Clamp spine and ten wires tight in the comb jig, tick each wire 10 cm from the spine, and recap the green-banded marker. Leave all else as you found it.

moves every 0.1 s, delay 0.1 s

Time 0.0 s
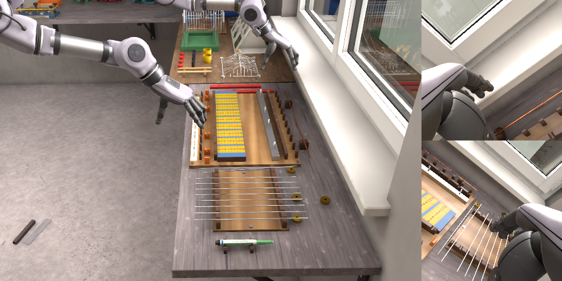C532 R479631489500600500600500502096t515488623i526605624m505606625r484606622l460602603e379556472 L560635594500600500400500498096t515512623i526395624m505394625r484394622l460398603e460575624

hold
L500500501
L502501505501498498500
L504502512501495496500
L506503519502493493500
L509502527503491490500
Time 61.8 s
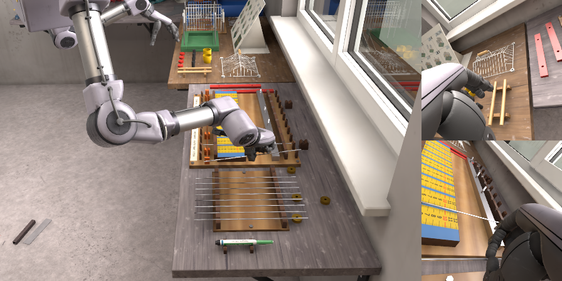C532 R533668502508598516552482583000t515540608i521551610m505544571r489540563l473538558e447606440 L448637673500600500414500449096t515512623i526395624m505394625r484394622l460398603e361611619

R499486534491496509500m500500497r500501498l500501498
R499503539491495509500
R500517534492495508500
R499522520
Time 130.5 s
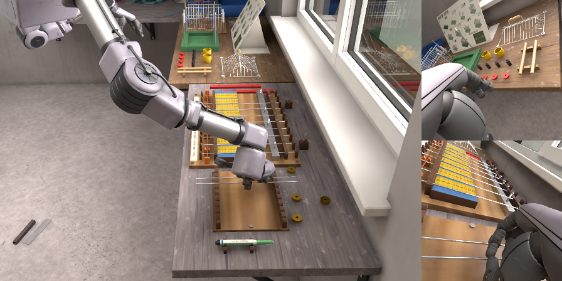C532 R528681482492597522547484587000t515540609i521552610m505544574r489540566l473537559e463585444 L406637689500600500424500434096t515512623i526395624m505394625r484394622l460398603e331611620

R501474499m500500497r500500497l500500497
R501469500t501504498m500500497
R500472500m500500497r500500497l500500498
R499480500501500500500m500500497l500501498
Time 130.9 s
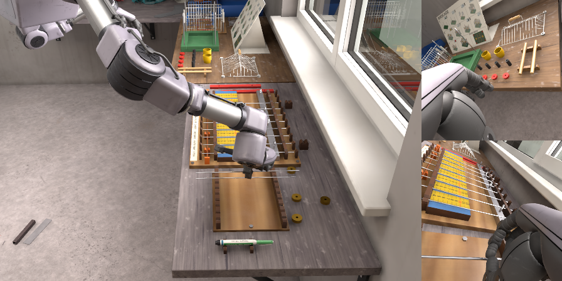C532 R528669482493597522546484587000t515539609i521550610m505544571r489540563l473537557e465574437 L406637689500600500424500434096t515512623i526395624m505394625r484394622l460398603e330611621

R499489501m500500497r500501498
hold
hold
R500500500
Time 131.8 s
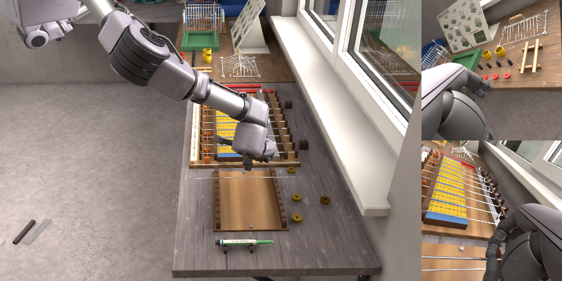C532 R528665485493597522547484587000t515539609i521550610m505544568r488541561l473538555e467566439 L406637692500600500425500434096t515512623i526395624m505394625r484394622l460398603e330611625

B521525500
B510513500
hold
hold
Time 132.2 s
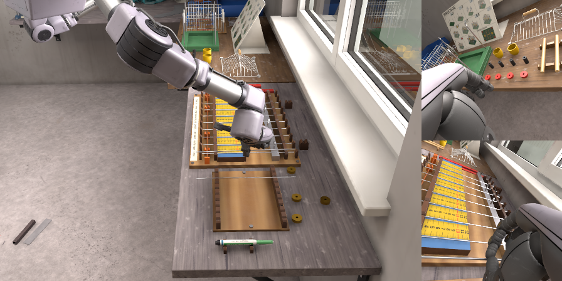C532 R528665502493597523546483587000t515539609i521550610m505544568r488541561l473538555e467567453 L406636708500600500425500434096t515512623i526395624m505394625r484394622l460398603e330611639

hold
hold
hold
hold
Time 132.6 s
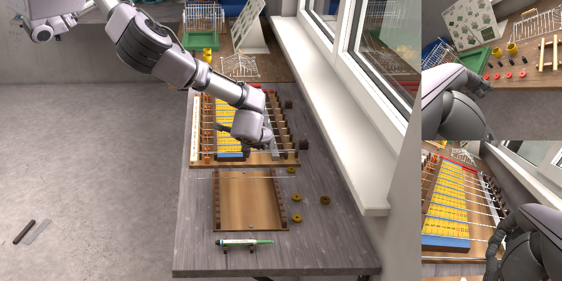C532 R528665500493597523546483587000t515539609i521550610m505544568r488541561l473538555e467566452 L406636706500600500425500434096t515512623i526395624m505394625r484394622l460398603e330611638

hold
hold
R501498510
R503496522500500501500
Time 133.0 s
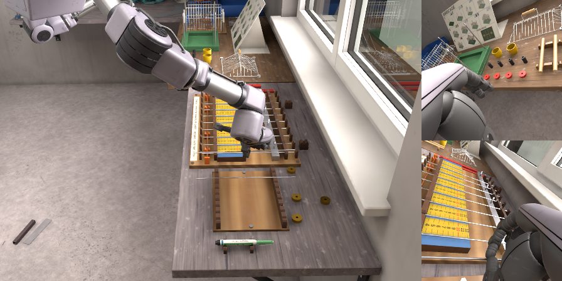C532 R528665500493597523546483587000t515539609i521550610m505544568r488541561l473538555e467567452 L406636706500600500425500434096t515512623i526395624m505394625r484394622l460398603e330611638

R504494537
R505493549499499501500
R505492555499499502500
R506492558499500501500
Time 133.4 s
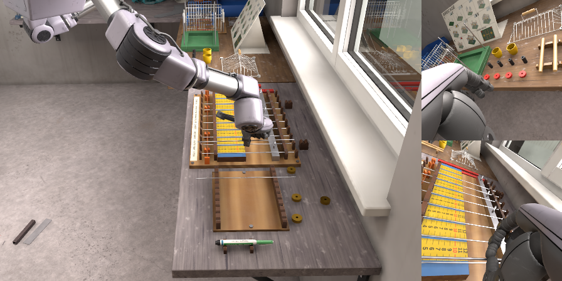C532 R529663515491597522546485588000t515539609i521550610m505544568r488541561l473538555e466572454 L406637706500600500425500434096t515512623i526395624m505394625r484394622l460398603e330611638

R506494558498501500500
R505496559497500500500
R504497559497500500500
R504498560497500500500
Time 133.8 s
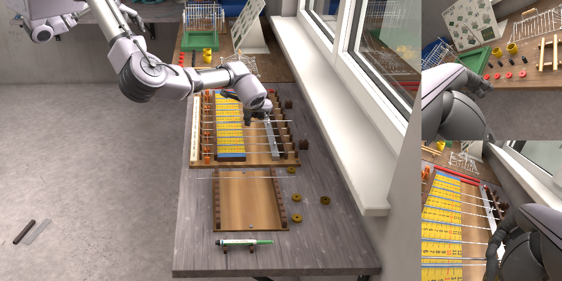C532 R531660540489597519546488588000t515539609i521550610m505544568r488541561l473538555e461592468 L406637706500600500425500434096t515512623i526395624m505394625r484394622l460398603e330611638

R502499560497500500500
R501500559497500499500
R501502558497500499500
R501503559496500499500
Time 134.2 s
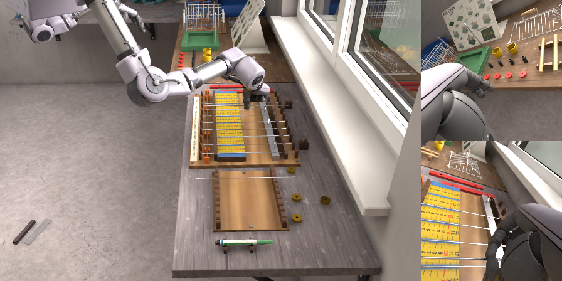C532 R532660566489598516546491588000t515539609i521550610m505544568r488541561l473538555e459609495 L406636706500600500425500434096t515512623i526395624m505394625r484394622l460398603e330611638

R500504560495501498500
R499505560495501498500
R498506559496500498500
R498507559496500498500
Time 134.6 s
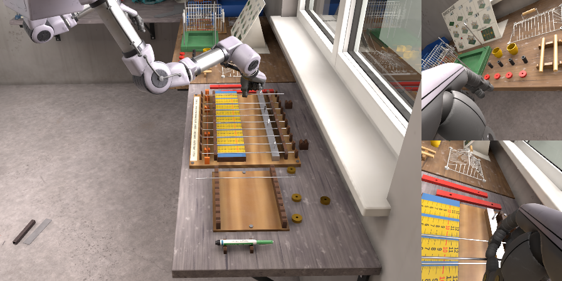C532 R532662592490599509546496589000t515539609i521550610m505544568r488541561l473538555e457613525 L406636707500600500425500434096t515512623i526395624m505394625r484394622l460398603e330611638

R497509557495501498500
R497511551495501498500
R498514531497500498500
R499517514
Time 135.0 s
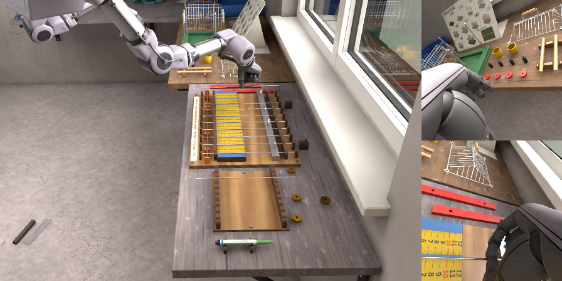C532 R530665616492600503547501588000t515539609i521550610m505544568r488541561l473538555e457607550 L406636707500600500425500434096t515512623i526395624m505394625r484394622l460398603e330611638

R500513502
hold
hold
hold
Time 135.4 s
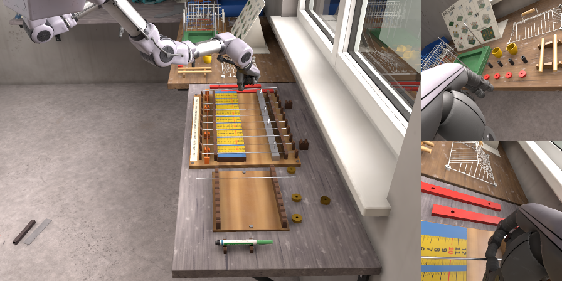C532 R530670620493600502546502589000t515539609i521550610m505544568r488541561l473538555e458604554 L406637706500600500425500434096t515512623i526395624m505394625r484394622l460398603e330611638

hold
hold
R500506500500500502500
R501513500500500503500
R501516500500499503500
